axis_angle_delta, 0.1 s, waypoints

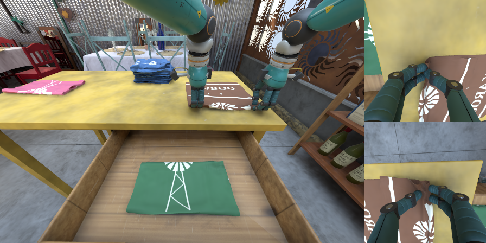R 599 -285 818, 14 1 -99, -99 -1 -14, 12, tips 0 -15 146, 12 14 146, -12 14 146. L 594 -53 824, 15 -5 -99, 99 -1 15, 0, tips 0 6 146, 12 -5 146, -12 -6 147. Base. Head 0 38. Camera 194 0 1053, 79 0 -62, 0 -100 0

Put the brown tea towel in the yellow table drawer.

right position: 0.4 0.0 -0.4; rotation: 0.19 0.97 0.13 0.4; gripper: 0.0; thumb: 0.0 0.8 0.0; index: 0.0 -0.6 0.0; middle: 0.0 -0.7 0.0
left position: 0.0 0.0 0.0; rotation: -0.30 -0.95 0.10 0.3; gripper: 0.0; thumb: 0.0 -2.7 -1.7; index: 0.0 1.9 -1.0; middle: 0.0 2.1 -1.2
base: -0.1 0.0 0.0
head: 0.0 -0.1
